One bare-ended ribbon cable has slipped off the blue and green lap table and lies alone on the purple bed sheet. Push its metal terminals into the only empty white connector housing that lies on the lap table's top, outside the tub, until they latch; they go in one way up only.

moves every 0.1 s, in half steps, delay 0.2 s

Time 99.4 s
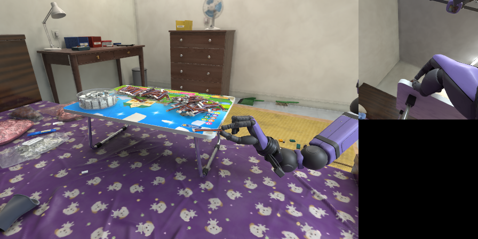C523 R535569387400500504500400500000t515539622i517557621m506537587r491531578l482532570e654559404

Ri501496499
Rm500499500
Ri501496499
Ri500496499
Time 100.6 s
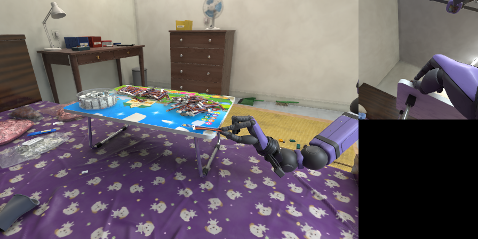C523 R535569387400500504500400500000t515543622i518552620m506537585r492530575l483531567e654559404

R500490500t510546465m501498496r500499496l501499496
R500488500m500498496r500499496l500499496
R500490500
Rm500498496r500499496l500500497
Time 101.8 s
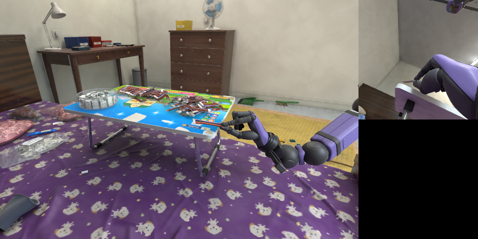C523 R535565387400500503500400500000t514543622i517552620m506537579r492528565l484531557e656559405

R500490500t507527486i504479490
Rt507526486i504480491m500499497
Rt507526487m500498498
Rt507525487i504481491m500498498
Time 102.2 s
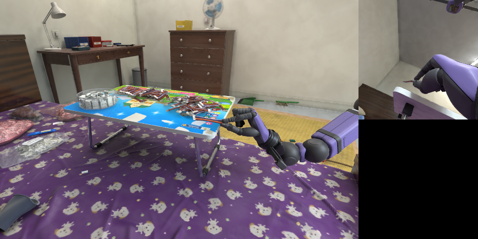C523 R534562387400500504500400500000t514543623i517553620m507537576r492529564l483531556e657558405

Ri504481492m500498498
R500498500t507524488m500499497
R500486496500500494500i503482492m500499497
R503472492499500486500m500499497
R505462490500500480500
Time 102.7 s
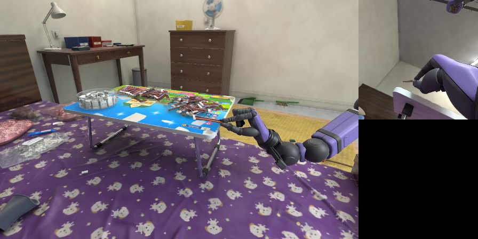C523 R534562387400500504500400500000t514543623i517553620m506535575r492529564l483531556e657558405

R505462490500500480500
R501462490500500480500m501499498
R501466490499500482500
R503476492499500488500
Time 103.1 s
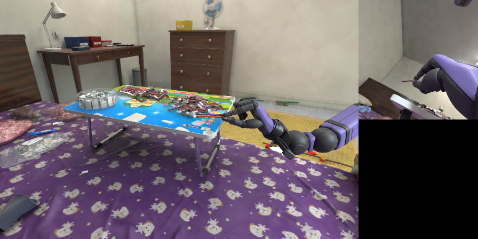C523 R535556385401512504488401500000t515543623i519553620m506535573r492529564l483531556e664557409

Rm500499498
hold
hold
hold
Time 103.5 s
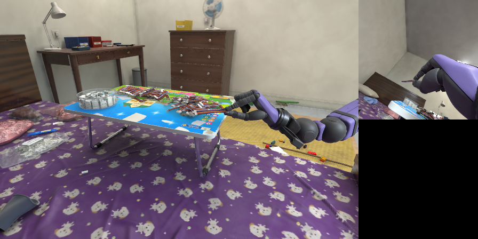C523 R535552384402521504479402501000t515543623i519553620m507534572r492529564l483531556e666555412

B501500500
Rt507524488m500499498 B504503497
R498500500 B510508491
B519514484
B527520477
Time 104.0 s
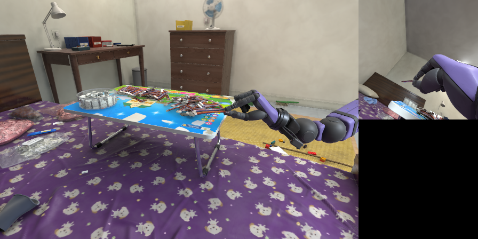C523 R535552384402521504479402501000t515543623i519553620m507534572r492529564l483531556e666555411

B534526471
B539532465
B544537460
B548542457
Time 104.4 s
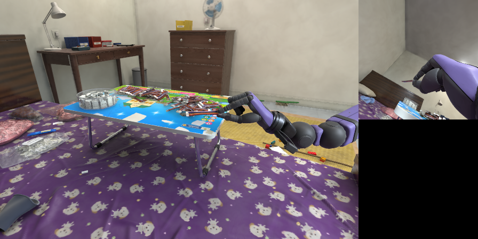C523 R529552379403521510479402502000t516543623i519553620m507534572r492529564l483531556e661556398

B550546454
B551551452
Rt508524488 B550554450
B549555450
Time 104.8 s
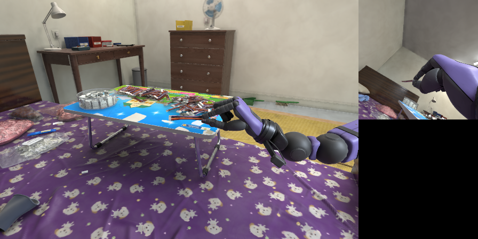C523 R516552369405521521480402505000t516543623i519553620m507534571r492529564l483531556e650556372

B546555451
B541555453
B537553456
B533549460
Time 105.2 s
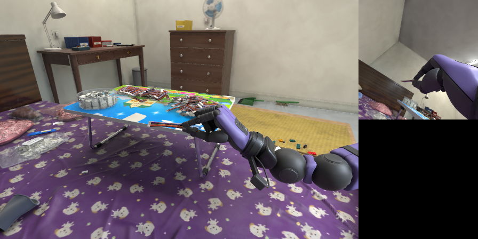C523 R504552357408521534481402508000t516543623i519553620m507533571r492529564l483531556e637556342

B527544465
B521538470
B517531475
B512523482
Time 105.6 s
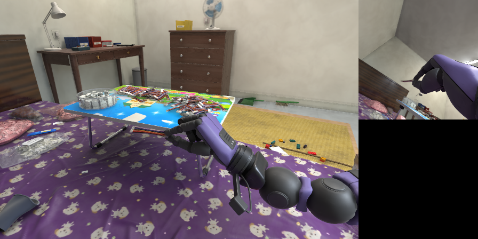C523 R495552347413521545482402510000t516543623i519553620m507533571r492529564l483531556e626556316

B507514489
hold
hold
hold
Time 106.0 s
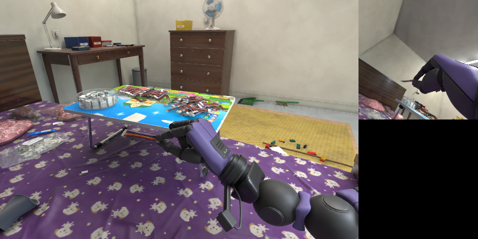C523 R492552342416521550482402511000t516543623i519553620m507533571r492529564l483531556e621556305

hold
hold
hold
R498502502t509524487
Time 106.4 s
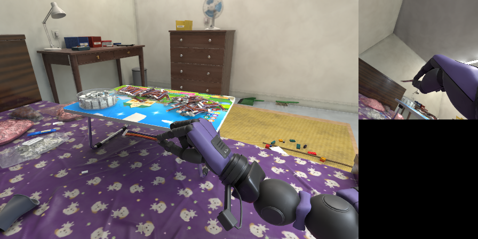C523 R492552343416521550482402511000t516543623i519553620m507533571r492529564l483531556e621556305

R481512511494502494500
R462522523491504485500
R437534539486504477500
R424546550482506471500
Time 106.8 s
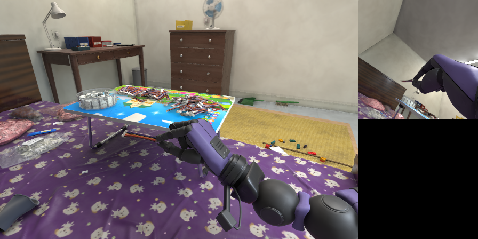C523 R491553343416523550481403512000t517543623i519553620m507533571r492529564l483531556e619556304

R417552556479506466500
R417552558479504466500
R421552560481502466500
R423552562481502464500
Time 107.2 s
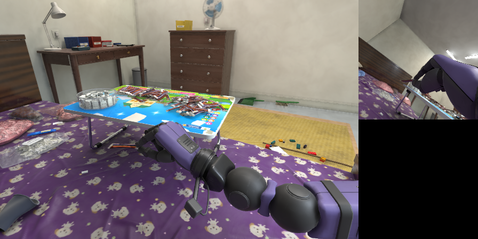C523 R477562352425544549464410524000t517543623i519553620m507533571r492529564l483531556e606559303

R423550566483502465500
R422546570483502467500
R424546572484500471500
R426546573486498473500
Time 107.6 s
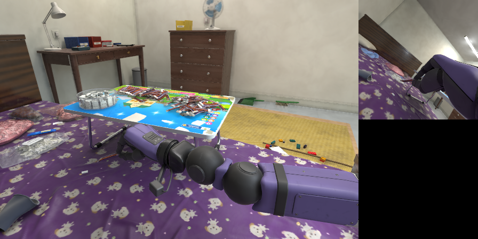C523 R461574365438566543444425536000t518543623i519553620m507533571r492529564l483531556e587560307

R426546571490498479500
R425546568493498487500
R429548563498496498500
R438546555504494506500
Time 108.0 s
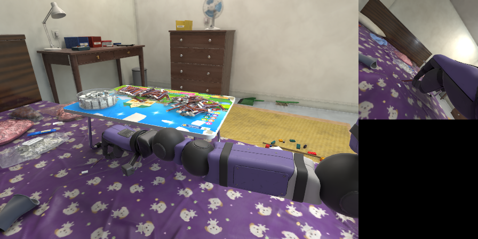C523 R446584379452580536432440542000t518543623i519553620m507533571r492529564l483531556e566557316

R452542554507494511500
R464536553509494513500
R477524542507496513500
R486516527503498508500
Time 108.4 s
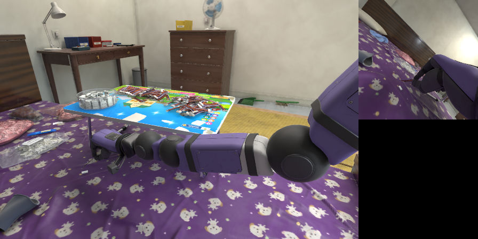C523 R433593391450579535431439539000t518543623i519553621m507533571r492529564l483531556e550548327

hold
R498504502t507524488
hold
hold
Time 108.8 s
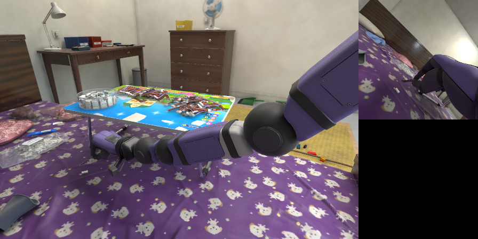C523 R429597398444575536434434536000t518543623i519553621m507533571r492529564l483531556e542542334

R500500500
R500510500e502512500
R500526500e502526500
R502536500e502538500
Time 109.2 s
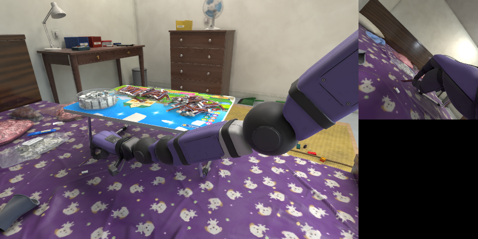C523 R429597398444575536434434536000t518543623i519553620m507533571r492529564l483531556e542542334

R500532500e502534500
R500518500e502520500
hold
hold
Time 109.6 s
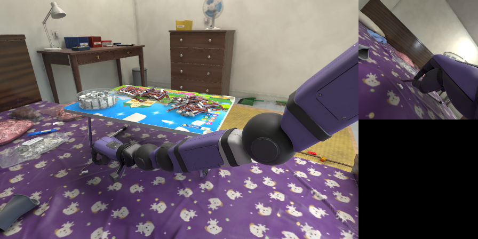C523 R430603398444575536434434536000t518543623i519553620m507533571r492529564l483531556e542548334

hold
hold
R493498508498500500500
R489496517496502498500
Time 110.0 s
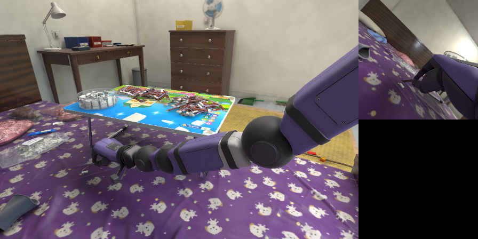C523 R429603398444575536434434536000t518543623i519553620m507533571r492529564l483531556e542549334

R480496525494502496500
R478500520495500492500
R483504513497498492500
R489506507499500490500
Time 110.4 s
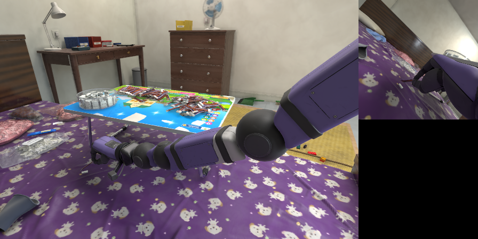C523 R427603401446576535434435538000t518543623i519553620m507533571r492529564l483531556e539545337

R494510502499500492500
R494506500498500494500
R496504500498500496500
hold
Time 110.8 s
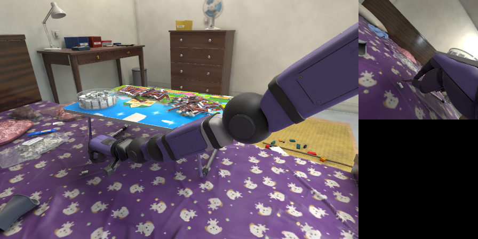C523 R425604402450580534430440538000t518543623i519553620m507533571r492529564l483531556e533538341

hold
hold
R500498506506496496500
R501496508513496493500
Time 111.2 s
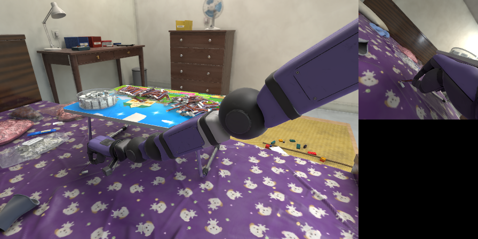C523 R425605402452581533429442539000t518543623i519553620m507533571r492529564l483531556e532537341

R501496512511498493500
R501500510504500494500
R495500512499500492500
R491500509497498488500
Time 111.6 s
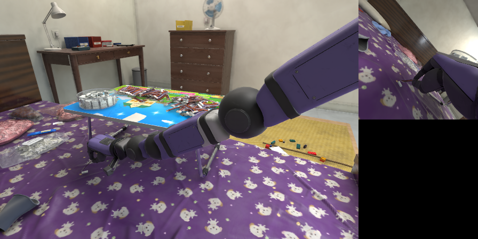C523 R425605404454581537426442534000t518543623i519553620m507533571r492529564l483531556e532537342

hold
hold
R508506495500500502500
R508506495502500506500
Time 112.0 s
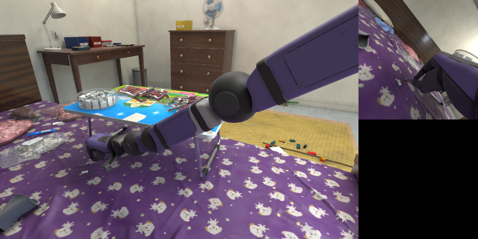C523 R424604406459584536422447534000t518543623i519553620m507533571r492529564l483531556e527530345

R510508495501502508500
R508504495501502508500
R511504493502500506500t506524488
R513504491502500506500
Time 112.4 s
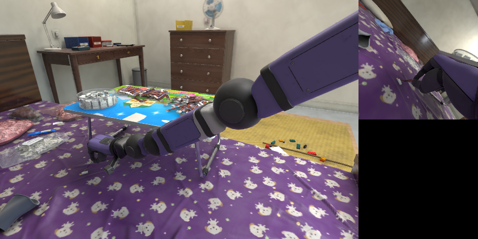C523 R425605405456582536424445534000t518543623i519553620m507533571r492529564l483531556e530534344

R513504491502500506500
R511504491502500506500
R513504489502500504500
R515504489502500504500
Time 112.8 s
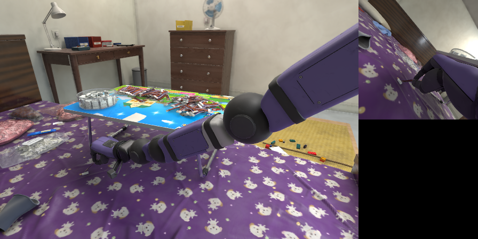C523 R427606403453580537427441534000t517543623i519553620m507533571r492529564l483531556e535540340

R513504489502500504500
R511502491502500504500
R506500494
hold
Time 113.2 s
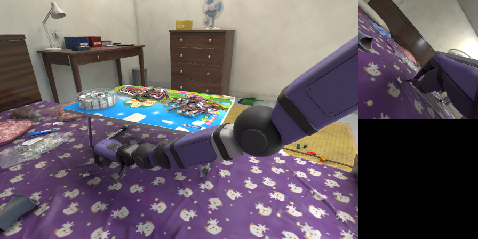C523 R430607401451578538428439533000t517543623i519553620m507533571r492529564l483531556e539545337

hold
R498498502
hold
hold
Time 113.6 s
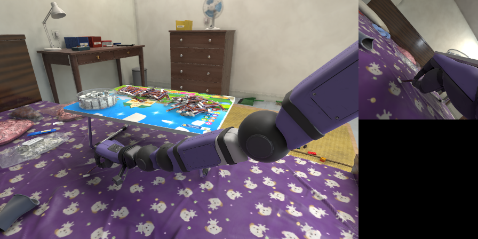C523 R431607400450577538429438533000t517543623i519553620m507533571r492529564l483531556e541547336

R506502502500502502500
R512502503
R514502501500502502500
R512502497502500502500
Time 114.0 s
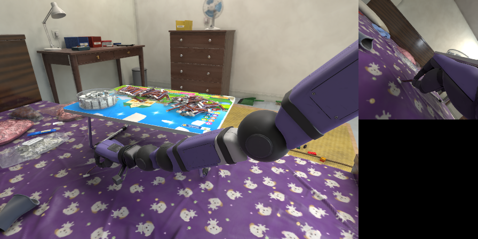C523 R431607401449577538430437533000t517543623i519553620m507533571r492529564l483531556e541547336

R507502492
R505502490502500502500
R505502488500500502500
R507502488
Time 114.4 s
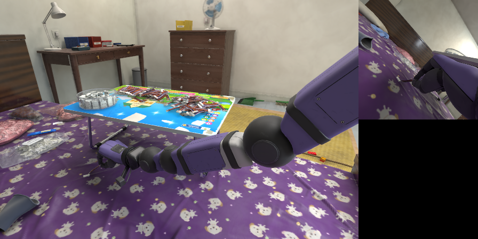C523 R433607400449576539431436533000t517543623i519553620m507533571r492529564l483531556e544549335

R503500490500498502500
R501500490
R499502490
R497502488500498500500
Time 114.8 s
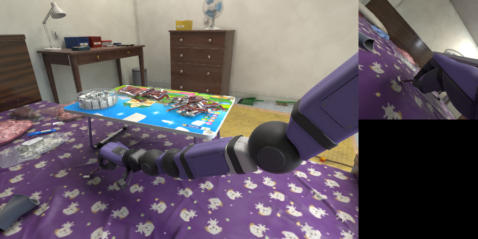C523 R434608398447576539431435533000t517543623i519553620m507533571r492529564l483531556e546551333

R495500490
R492498493
R492498495500498500500
R494500498
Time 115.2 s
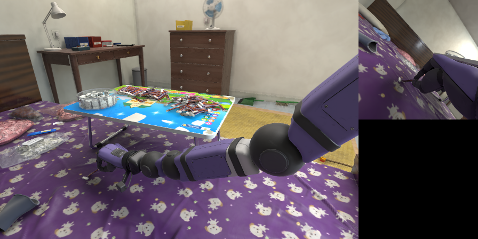C523 R434608396447575538431435532000t517543623i519553620m507533571r492529564l483531556e546551332

R498500500
hold
hold
hold
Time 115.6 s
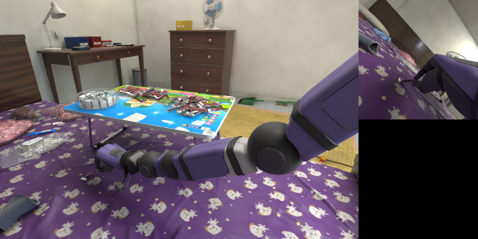C523 R432607395446575538431435531000t517543623i519553620m507533571r492529564l483531556e545551333

R504500500
R508502499500500502500
R514504497
R514502495502502502500
R508500495
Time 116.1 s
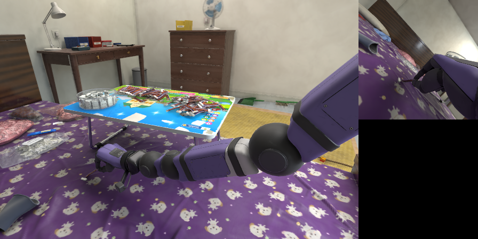C523 R433608395446575538431435531000t517543623i519553620m507533571r492529564l483531556e546552332

R503502492500500502500
R498500494
R498500494500498500500
R497500492
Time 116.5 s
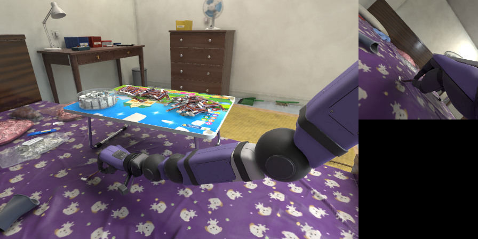C523 R435608394445574539432434531000t517543623i519553620m507533571r492529564l483531556e548553331

R497500490500498500500
R495500492
R494500494500498500500
R492500495
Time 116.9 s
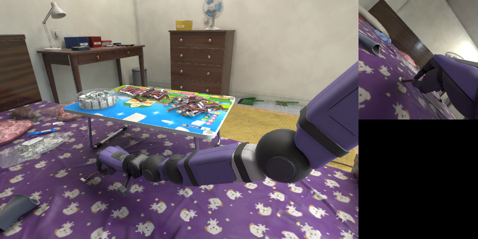C523 R435608392445574538432434531000t517543623i519553620m507533571r492529564l483531556e548554330

R492498495
R492498495
R492498497500498498500
hold
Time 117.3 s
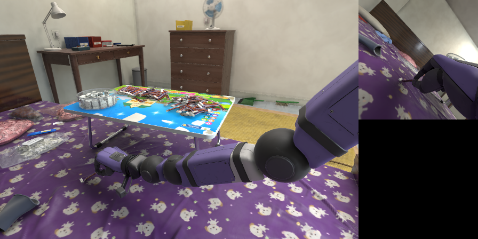C523 R433608391445574538432434530000t517543623i519553620m507533571r492529564l483531556e548553330

hold
hold
hold
R506502504487504507500
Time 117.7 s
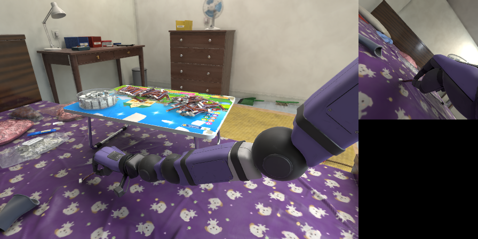C523 R432608391445575537431434529000t517543623i519553620m507533571r492529564l483531556e547553330

R511500509477508514500
R512496507481508513500
R502490500493504508500
R482486497500500502500
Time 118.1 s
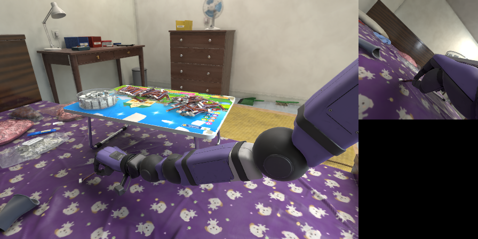C523 R433608391442575533435434537000t517543623i519553620m507533571r492529564l483531556e548553331

R468488502500498498500
R465492509498498494500
R469498512498498494500
R481504509498498494500
